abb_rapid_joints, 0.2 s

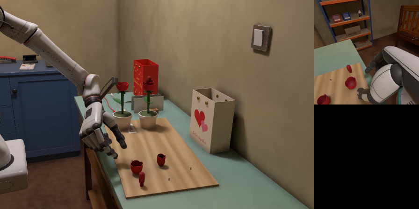R joints -1 4 131 141 -78 27, 489 -219 92, 49 -45 -75, -68 -73 0, 33, tips 21 29 176, 22 104 178, 9 62 105, -14 57 94, -30 56 84. Torso joints 357. Camera 193 -1156 611, 40 85 -33, 91 -42 4
MoveAbsJ [-0.7,4.1,130.7,141.5,-78.3,27.3], vmax, fine, tool0;
g_MoveTo 32.9;
Set_thumb [21.1,28.7,176.4];
Set_index [21.5,104.0,178.2];
Set_middle [8.8,61.7,104.9];
Set_ring [-14.2,57.0,94.0];
Set_little [-29.9,55.6,84.3];
Set_torso [357.0];

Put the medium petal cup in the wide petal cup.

MoveAbsJ [-0.2,5.0,130.2,140.8,-77.7,27.2], vmax, fine, tool0;
g_MoveTo 32.3;
Set_thumb [21.2,28.6,176.4];
Set_index [21.3,103.9,178.2];
Set_middle [8.9,61.9,104.5];
Set_ring [-14.2,57.0,94.5];
Set_little [-30.2,55.6,84.1];
